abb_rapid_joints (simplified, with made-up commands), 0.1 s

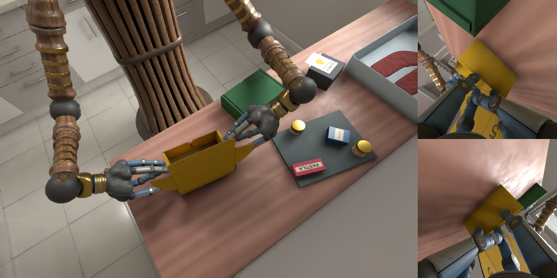R joints 59 29 -58 98 79 -96 -67, 647 -180 851, 6 80 -59, 4 59 80, 0, tips 0 28 159, 39 12 190, -1 35 190, -32 4 189. L joints 53 36 -64 95 86 -89 -66, 661 111 866, -3 -81 -59, 3 59 -81, 0, tips 0 -28 160, 27 -8 188, -1 -37 191, -30 -10 189. Torso joints 303. Base. Camera 960 -72 1575, -45 14 -89, 43 90 -8
T_ROB_R: MoveAbsJ [59.0,29.1,-57.6,97.7,79.1,-95.6,-67.1], v10, fine, tool0;
T_ROB_R: g_MoveTo 0.0;
T_ROB_R: Set_thumb [0.0,28.3,159.5];
T_ROB_R: Set_index [39.3,12.2,190.3];
T_ROB_R: Set_middle [-0.6,35.4,189.6];
T_ROB_R: Set_ring [-32.2,4.0,189.4];
T_ROB_L: MoveAbsJ [53.4,36.4,-64.2,95.0,85.5,-88.7,-66.1], v10, fine, tool0;
T_ROB_L: g_MoveTo 0.0;
T_ROB_L: Set_thumb [0.0,-27.8,160.0];
T_ROB_L: Set_index [27.4,-7.7,188.4];
T_ROB_L: Set_middle [-1.1,-37.3,190.9];
T_ROB_L: Set_ring [-30.5,-9.9,188.6];
Set_torso [302.6];
Set_base [0.0,0.0,0.0];

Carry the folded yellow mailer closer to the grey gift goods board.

T_ROB_R: MoveAbsJ [57.8,30.7,-57.8,97.2,79.2,-96.3,-66.9], v80, fine, tool0;
T_ROB_R: Set_thumb [0.0,29.8,158.4];
T_ROB_R: Set_index [40.3,16.2,190.3];
T_ROB_R: Set_middle [-0.6,32.4,189.6];
T_ROB_R: Set_ring [-32.9,3.7,189.3];
T_ROB_L: MoveAbsJ [53.3,36.6,-64.7,94.7,83.9,-88.7,-64.9], v50, fine, tool0;
T_ROB_L: Set_thumb [0.0,-28.9,159.1];
T_ROB_L: Set_index [28.4,-7.7,188.4];
T_ROB_L: Set_middle [-1.1,-33.8,190.3];
T_ROB_L: Set_ring [-34.5,14.1,189.6];
